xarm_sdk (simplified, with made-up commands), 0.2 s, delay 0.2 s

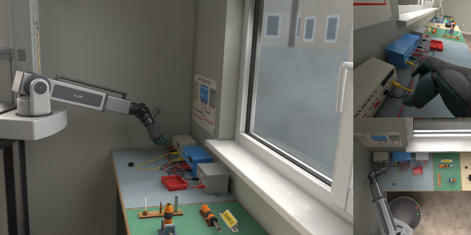R 605 394 88, 45 32 -83, 43 -90 -12, 29, tips 15 14 122, 15 80 123, 6 36 87, -9 31 78, -18 32 69. Base. Camera 857 -1565 678, -10 97 -22, 99 11 4
arm.set_servo_cartesian([604.5, 394.4, 88.4, -171.8, -32.5, 21.1])
arm.set_gripper_position(261)
arm.move_thumb(14.9, 14.3, 121.9)
arm.move_index(15.3, 79.6, 123.0)
arm.move_middle(6.3, 36.3, 86.7)
arm.move_ring(-8.6, 30.9, 78.0)
arm.move_little(-18.2, 32.4, 69.4)
base.move(0.0, 0.0, 0.0)

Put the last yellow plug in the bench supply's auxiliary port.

arm.set_servo_cartesian([561.2, 381.3, 131.1, -178.2, -32.9, 41.6])
arm.set_gripper_position(268)
arm.move_thumb(15.2, 14.2, 121.8)
arm.move_index(15.2, 80.4, 122.9)
arm.move_middle(6.2, 36.3, 86.8)
arm.move_ring(-8.6, 30.8, 78.3)
arm.move_little(-18.2, 32.4, 70.6)
